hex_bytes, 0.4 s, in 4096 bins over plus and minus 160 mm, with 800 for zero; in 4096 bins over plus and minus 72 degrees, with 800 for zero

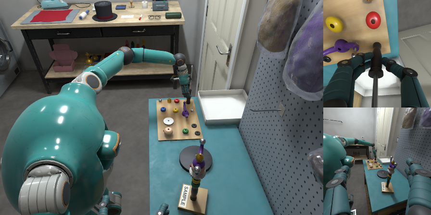R -72 523 254, 26 7 96, 96 -13 -25, 126, tips 0 -75 146, 12 74 147, -12 74 147. L 155 855 1119, 27 96 -8, 26 0 96, 17, tips 0 17 145, 12 -16 146, -12 -17 147. Base. Camera 934, -1 65 76, 100 1 0

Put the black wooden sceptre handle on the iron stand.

8008008008008008000008008008008008008008008008007E37FE78C800800800FE98007837C18008607DB80086B7D0800800800
